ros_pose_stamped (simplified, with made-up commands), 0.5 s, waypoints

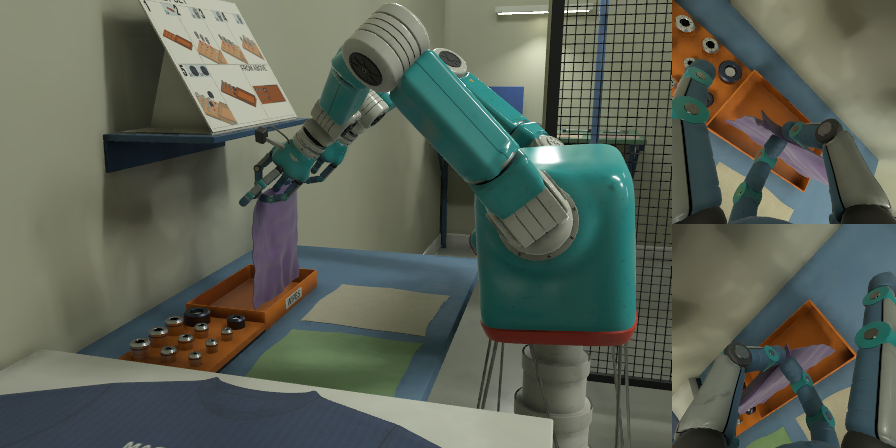R 553 -68 258, 71 1 -71, -71 -1 -71, 0, tips 0 -7 120, 85 0 117, 0 5 119, -75 0 122. L 548 140 255, 70 1 -71, 71 1 70, 0, tips 0 7 121, 75 0 122, 0 -6 120, -75 0 122. Base. Camera -11 1328 488, 32 -92 -22, -95 -32 -1
right_pose: {position: {x: 0.5528, y: -0.0680, z: 0.2583}, orientation: {x: -0.658, y: 0.649, z: -0.266, w: 0.274}}
right_gripper: {position: 0.0000}
right_thumb: {thumb_x: 0.0000, thumb_y: -0.0069, thumb_z: 0.1203}
right_index: {index_x: 0.0853, index_y: 0.0000, index_z: 0.1173}
right_middle: {middle_x: 0.0000, middle_y: 0.0045, middle_z: 0.1187}
right_ring: {ring_x: -0.0752, ring_y: 0.0000, ring_z: 0.1219}
left_pose: {position: {x: 0.5481, y: 0.1403, z: 0.2552}, orientation: {x: 0.648, y: 0.660, z: 0.271, w: 0.266}}
left_gripper: {position: 0.0000}
left_thumb: {thumb_x: 0.0000, thumb_y: 0.0070, thumb_z: 0.1209}
left_index: {index_x: 0.0750, index_y: 0.0000, index_z: 0.1216}
left_middle: {middle_x: 0.0000, middle_y: -0.0060, middle_z: 0.1202}
left_ring: {ring_x: -0.0753, ring_y: 0.0000, ring_z: 0.1217}
base: {forward: 0.0000, left: 0.0000, turn_left: 0.000}

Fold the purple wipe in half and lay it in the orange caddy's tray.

right_pose: {position: {x: 0.5532, y: -0.0674, z: 0.2422}, orientation: {x: -0.658, y: 0.649, z: -0.266, w: 0.274}}
right_gripper: {position: 0.0001}
right_thumb: {thumb_x: 0.0000, thumb_y: 0.0002, thumb_z: 0.1161}
right_index: {index_x: 0.0851, index_y: 0.0000, index_z: 0.1178}
right_middle: {middle_x: 0.0000, middle_y: -0.0057, middle_z: 0.1120}
right_ring: {ring_x: -0.0752, ring_y: 0.0000, ring_z: 0.1213}
left_pose: {position: {x: 0.5483, y: 0.1406, z: 0.2404}, orientation: {x: 0.648, y: 0.660, z: 0.271, w: 0.266}}
left_thumb: {thumb_x: 0.0000, thumb_y: -0.0026, thumb_z: 0.1150}
left_middle: {middle_x: 0.0000, middle_y: 0.0070, middle_z: 0.1118}
left_ring: {ring_x: -0.0757, ring_y: 0.0000, ring_z: 0.1216}
base: {forward: 0.0000, left: 0.0000, turn_left: 0.001}
